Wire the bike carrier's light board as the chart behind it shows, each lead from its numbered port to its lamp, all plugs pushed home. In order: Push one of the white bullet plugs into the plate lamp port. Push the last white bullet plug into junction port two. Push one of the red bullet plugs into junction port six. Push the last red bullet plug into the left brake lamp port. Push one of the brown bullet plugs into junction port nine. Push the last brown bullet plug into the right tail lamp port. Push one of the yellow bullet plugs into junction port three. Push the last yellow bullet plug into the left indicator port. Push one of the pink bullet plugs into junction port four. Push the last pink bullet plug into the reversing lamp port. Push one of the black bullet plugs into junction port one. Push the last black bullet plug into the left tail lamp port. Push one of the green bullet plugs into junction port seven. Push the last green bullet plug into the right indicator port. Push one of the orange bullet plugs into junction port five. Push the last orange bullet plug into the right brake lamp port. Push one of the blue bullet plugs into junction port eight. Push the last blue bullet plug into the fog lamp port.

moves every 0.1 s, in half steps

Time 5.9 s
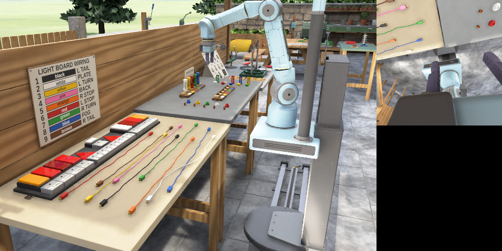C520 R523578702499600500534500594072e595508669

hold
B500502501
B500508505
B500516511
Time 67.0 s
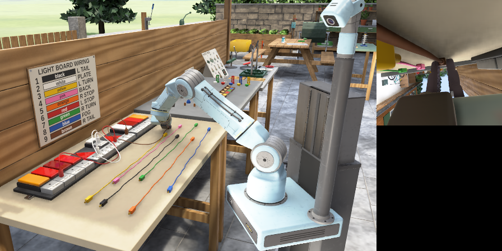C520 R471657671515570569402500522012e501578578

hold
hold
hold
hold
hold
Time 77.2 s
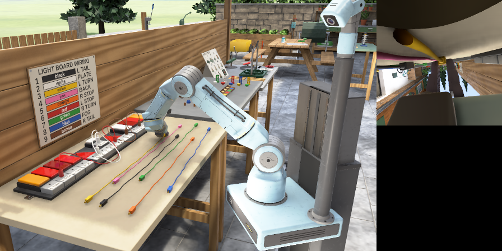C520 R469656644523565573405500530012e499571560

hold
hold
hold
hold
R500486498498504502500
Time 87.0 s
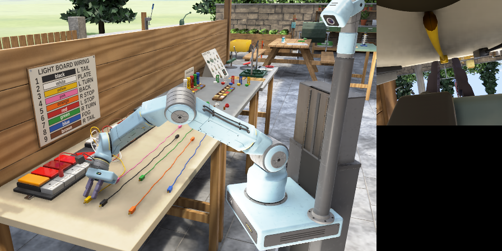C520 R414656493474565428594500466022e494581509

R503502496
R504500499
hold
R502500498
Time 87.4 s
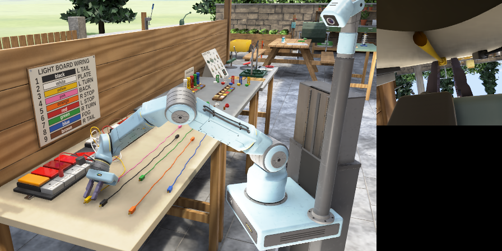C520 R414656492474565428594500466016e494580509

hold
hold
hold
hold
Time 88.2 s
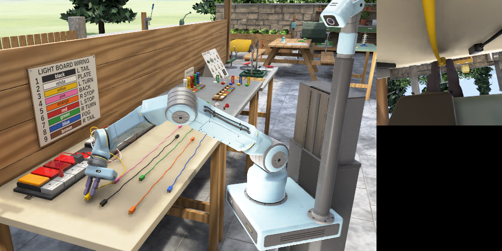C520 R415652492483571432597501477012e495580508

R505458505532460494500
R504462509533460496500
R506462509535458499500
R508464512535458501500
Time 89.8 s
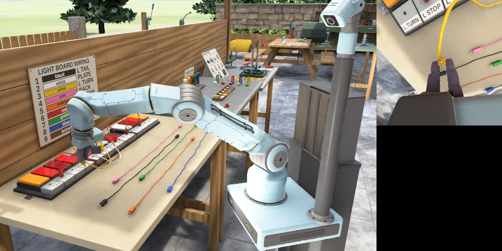C520 R407628505479597513551500586012e500577502

R426514502516458534500
R421522497514458533500
R424530493510458534500
R424536493506458534500e481520513
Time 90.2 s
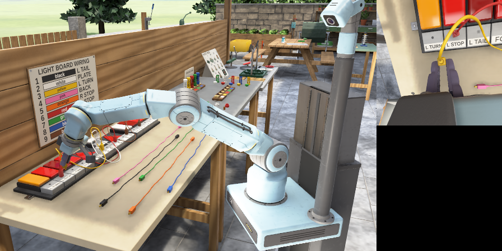C520 R391632505452587511522499598012e497580503

R434538493502464531500
R450538494501474525500
R470530498501484515500
R484522499499492506500
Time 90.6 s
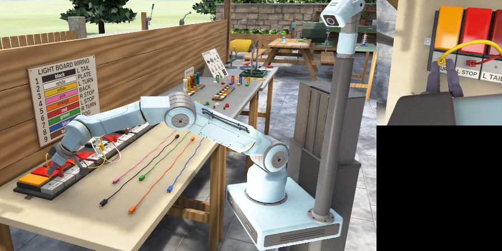C520 R380639504436577501501499600012e493584507

R492512498
hold
hold
hold
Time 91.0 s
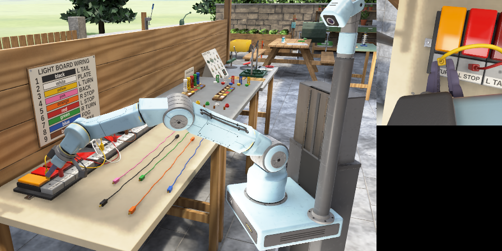C520 R379640503436577500499500600012e492585507

R502510502500500502500
R501518504501500506500
R502520502
R502518500
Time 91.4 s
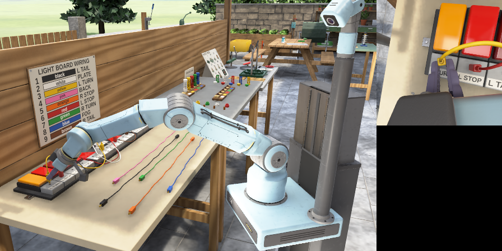C520 R379644504434575500499500600012e492585507

R500522500
R500524502
R500530502
R500532502
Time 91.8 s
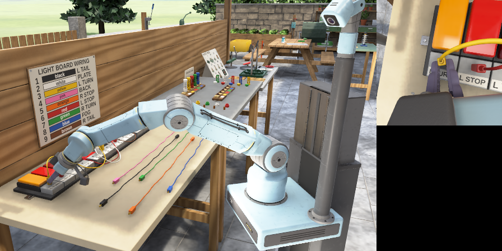C520 R379647504433574500499500600012e491585507

R500528502
R500524502
R500514502
R500502502
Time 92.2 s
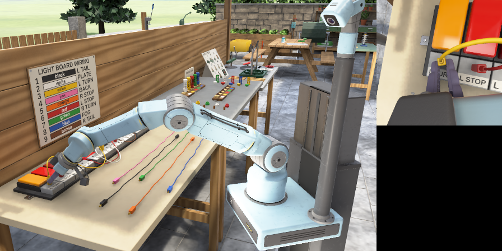C520 R379647504433574500499500600012e492585507

R500500502
hold
hold
R500500500500500500510
R500500500500500500507
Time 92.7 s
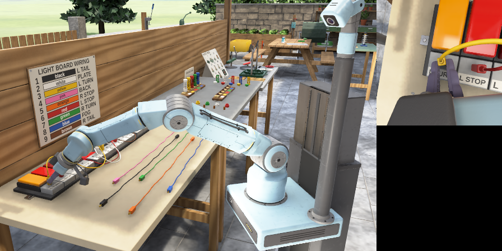C520 R379647504433575500499500600012e491586507

hold
hold
R502498500
R507494497
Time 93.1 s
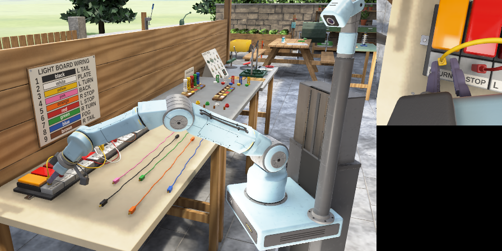C520 R379647504434575500499500600019e491586507

R511486496
R515478497
R521466498500504498500
R531452500499508494500
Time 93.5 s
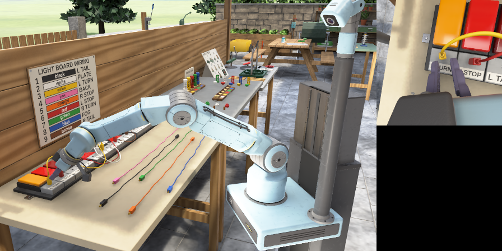C520 R383642503434575500501500600019e495581506

R538442501499516485500
R544442507498528477500
R547448507496536471503
R557452513492540468500
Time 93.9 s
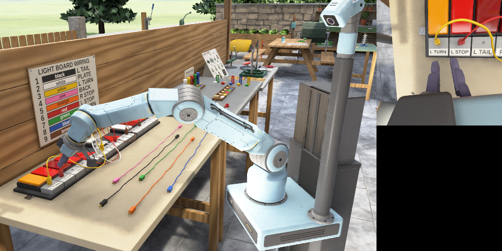C520 R392630504447584510519500598019e500576501

R563462523490542467500
R568472528488542467500
R565484533486542467500
R560496536484542468500
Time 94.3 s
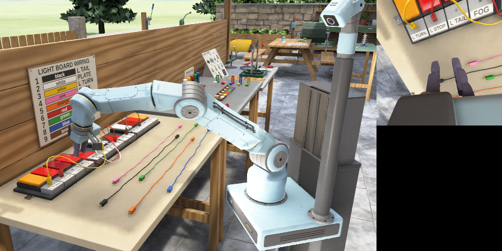C520 R406623510473595515548500588022e501574503

R552506537479542469500
R544512535477540473500
R536514534476540475500
R530516532474542477500
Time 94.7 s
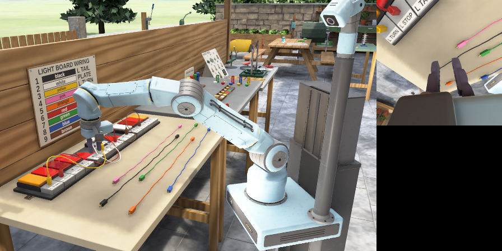C520 R416625518496600504572501569022e499573509

R524516531472542478500
R524516533471540480500
R526516532469540482500
R530516534468542486500
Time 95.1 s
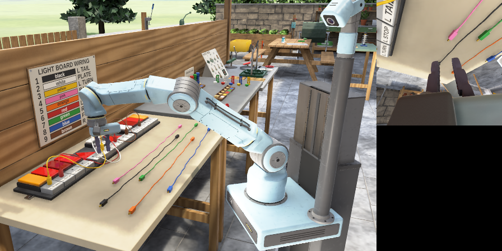C520 R422628525509598481590500543022e496573518

R532514535468540488500e507484528
R534514533467540491500e511480525
R537518532467540493500
R539520532466542495500
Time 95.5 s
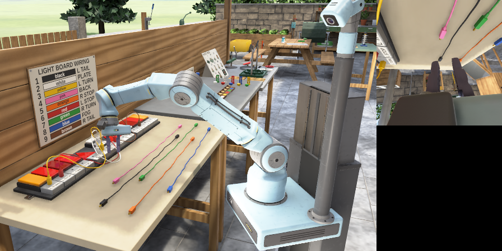C520 R429632532506589455599500514022e499569524

R531526527465542499500
R524536521467540502500
R516544511469538504500
R504550499470536506500
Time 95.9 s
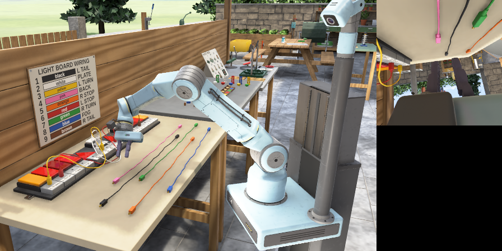C520 R434639536489575434599500483022e500566529

R497548493475530505500
R495540493483520503500
R497524493491510502500
R499508496498504502500
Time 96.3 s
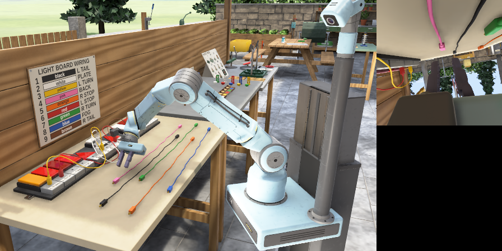C520 R434648535475564428595499467022e498569529

R500502500
hold
R500500500500500500500
R499504496
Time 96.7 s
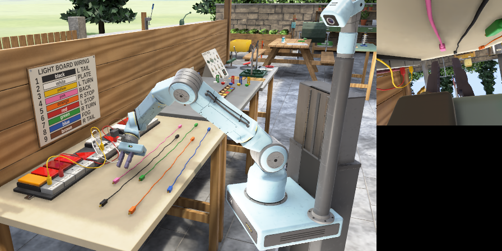C520 R433648535475564428594500467022e498569529

R496510489
R492518480
R487526471
R488528467
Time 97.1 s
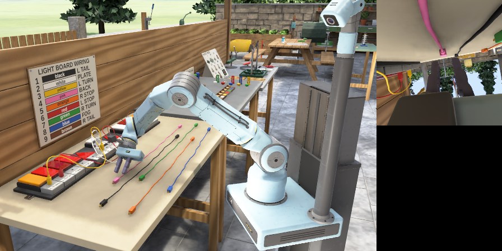C520 R432653530475564428594500467022e496571527

R489524471e490518476
R492518478
R494512487
R499506494500500500478
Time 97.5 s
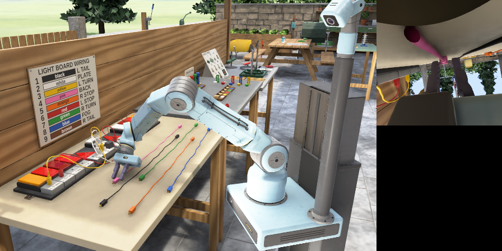C520 R430656526475564428594500467022e495574523

R503502494
R505500497
hold
hold
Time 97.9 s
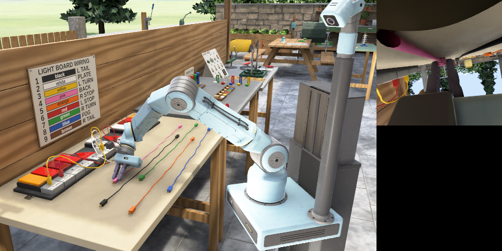C520 R431656525475564428594499467012e495574523

hold
hold
hold
R502488500504496499500
R502472502511490496500
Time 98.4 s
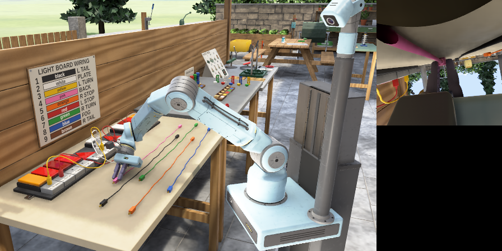C520 R431655525476565428595499468012e495574523

R502456509520480494500
R501448515528470493500
R497448526534464494500
R495450538538462495500
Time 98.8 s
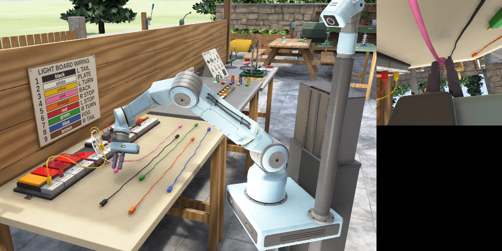C520 R431645529493579439599500488012e498570522

R490458549537462497500
R490462553539462499500
R486466558538462503500
R485468558538464505500
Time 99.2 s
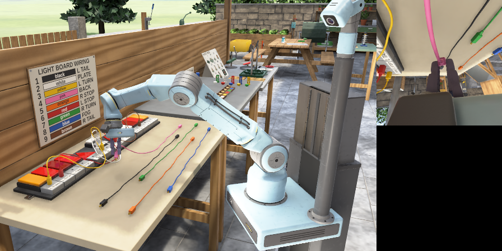C520 R429636540506593465599500517012e498570525

R482472562537462509500
R482474562537462511500
R481476566536462515500e501500494
R479480567535462517500
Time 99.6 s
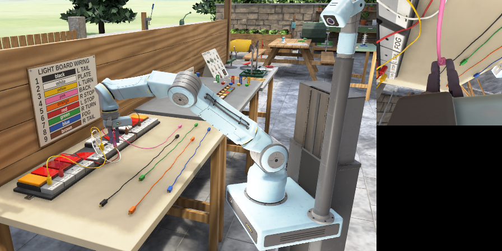C520 R424630554503600493590500544012e497571526

R479484565533462519500
R477486567533462521500
R476492569530462524500
R474498568527462528500
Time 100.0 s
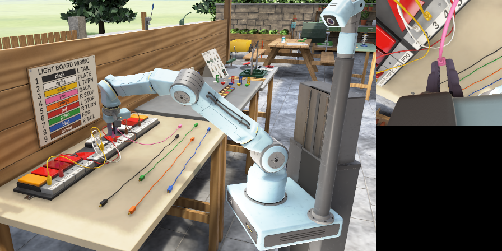C520 R419627569486598515573500568012e499568526

R475504564525464529500
R472510560524462531500
R471524553522462533500
R473534544518464532500
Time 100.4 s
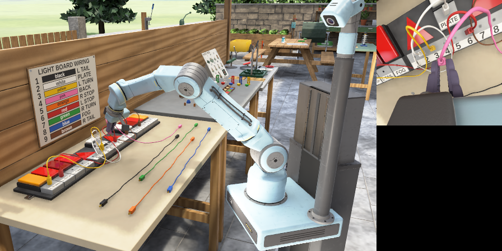C520 R413630582459588524551500586012e503564532

R476544530515470529500
R480550517511476525500
R488542508505486515500
R493528503501494506500
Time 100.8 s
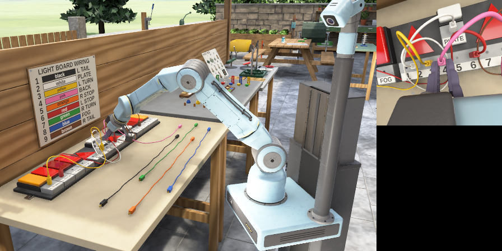C520 R408638586440577522535500594012e504562543

R498514500
R500506498500500500500
hold
hold
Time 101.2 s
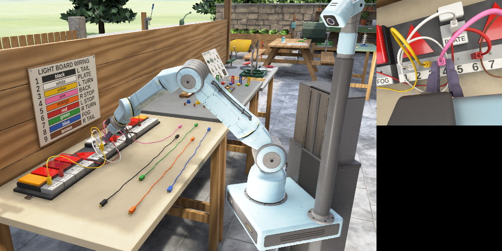C520 R408640586440577522534500594012e503563544

R500510500502500502500
R500520500501500504500
R500522500502500502500
R500520500
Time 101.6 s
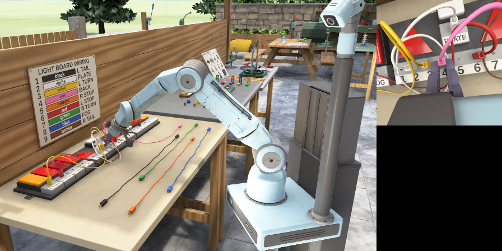C520 R408643586438575523534500594012e503563545

R500522498
R500524500
R500530500
R500534500498500500500
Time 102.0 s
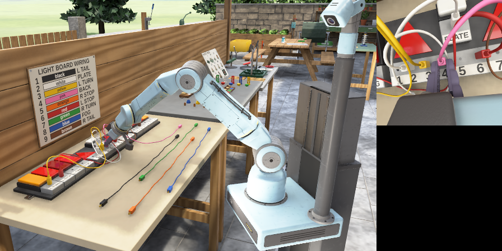C520 R408646586437574523534499594012e502564547

R500532500
R500524500
R500514500
R500502500
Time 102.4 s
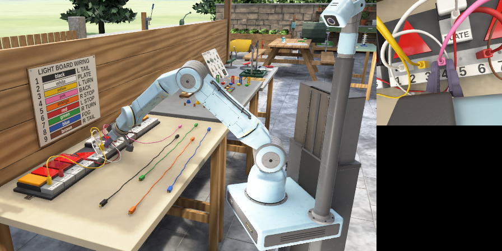C520 R408647586436574523534500594012e503564548

R500500500
hold
hold
R500500500500500498510
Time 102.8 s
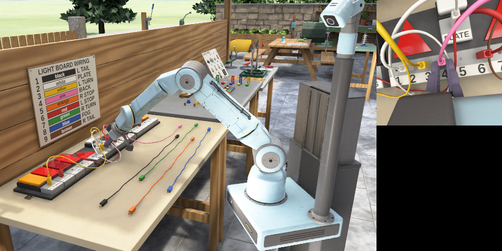C520 R408647586437575522534500594012e502564548

R500500500500500498507
hold
hold
R502498498
R503494494
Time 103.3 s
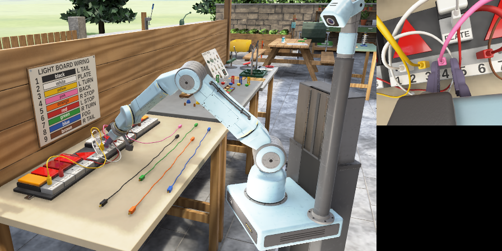C520 R408647586438575522534500594019e502564547

R508486491
R512480492
R522464492500498498500
R531446488497494493500
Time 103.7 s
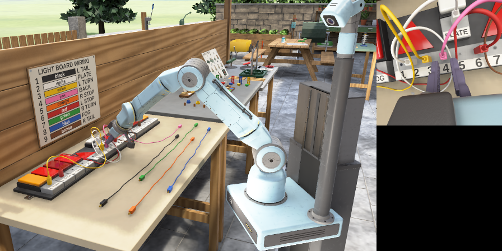C520 R411642584438576522533499594019e506561545

R539430487494486487503
R542426494492476476500
R551434512492468468500e531476518
R559450532493464462500
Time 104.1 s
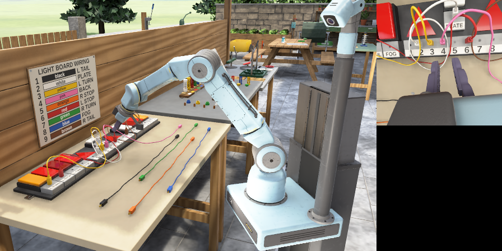C520 R421627584449585510517499598022e514553545

R564472549495462462500
R568490566497462461500
R569504575499462461500
R565512576503462462500
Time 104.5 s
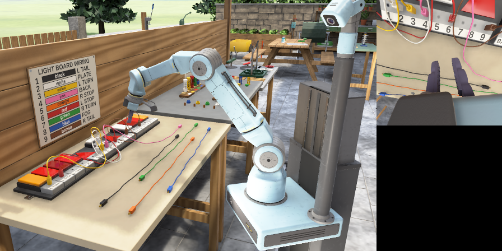C520 R435623597474596498489499599022e515555556

R566514578505462462500
R564514578509464463500
R567516583511462463500
R565516582513462464500
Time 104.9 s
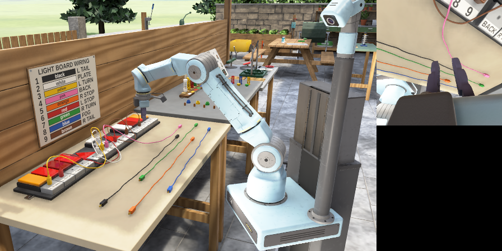C520 R449627614501600501462499592022e512560565

R563514582517462465500
R561514581519462467500
R563514584520464469500
R563514586524464470500
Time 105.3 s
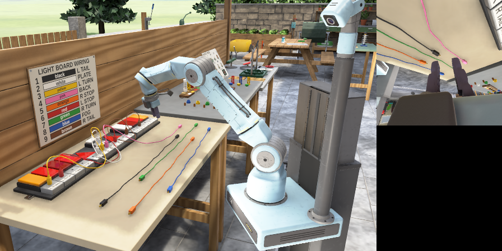C520 R463630633523595519437500578022e510564570

R559516583526464472500
R559518583527462475500
R557522583529462477500
R554528580532462480500
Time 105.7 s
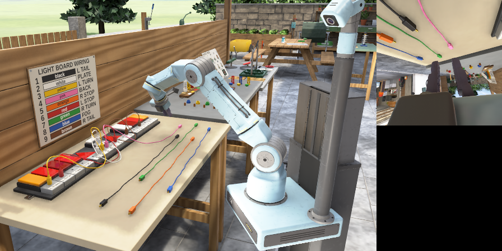C520 R475634651532583545418500558022e510564571

R543540572532464482500
R533554559530466483500
R524558545525472489500
R511550527515482495500
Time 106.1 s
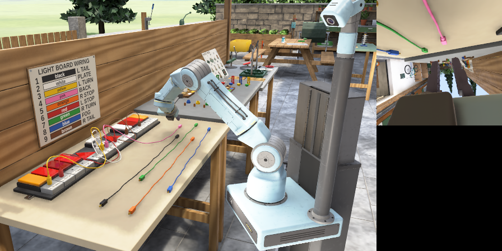C520 R483644665528567569407501537022e506568571

R504532511508492500500
R500516502504496501500
hold
R500500500
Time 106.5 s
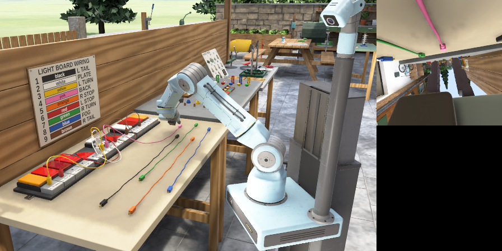C520 R483649666525565572406500533022e503570570

hold
R501504504
R504510513
R508518522
R511524529
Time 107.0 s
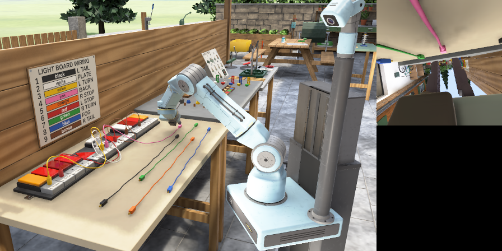C520 R484651669525565572406500533022e503572572

R512528531
R511526529
R508518522
R506512513
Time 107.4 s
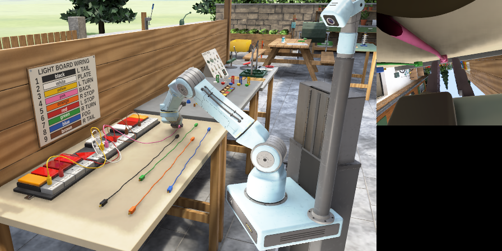C520 R486656675525565572406500533022e502577578

R501506506500500500478
R495502503
hold
R498500502
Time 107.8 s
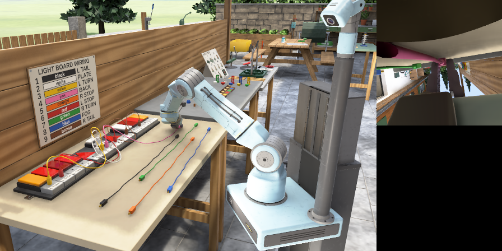C520 R486657676525565572406500533012e501577579

hold
hold
hold
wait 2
R500488498496504501500
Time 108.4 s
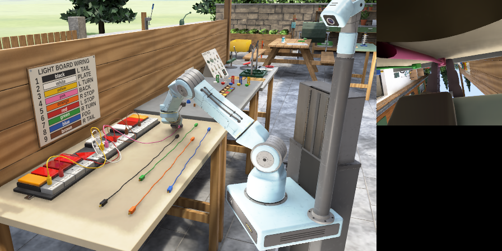C520 R486657676525565572406500533012e501578579

R498472498491512504500
R497456495482522509500
R490448488473530513500
R480448480470536519500
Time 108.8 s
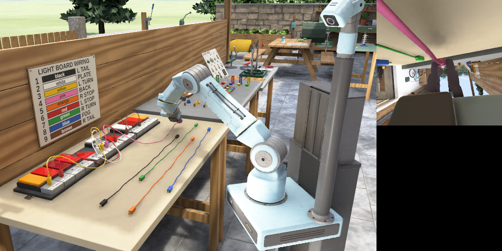C520 R485648675531574559412500547012e508573584

R469452473469540522500
R462460466469538522500
R459462461471538525500
R456466455472540527500
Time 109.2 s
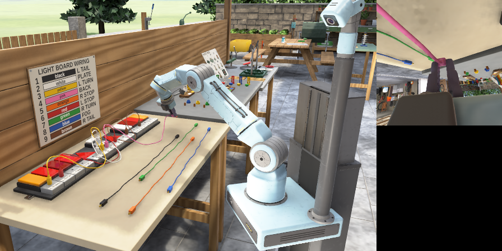C520 R478638667529590531428499570012e512574589

R456468453474542530500
R457472451478540530500
R455472450481540533500
R450476455483540535500
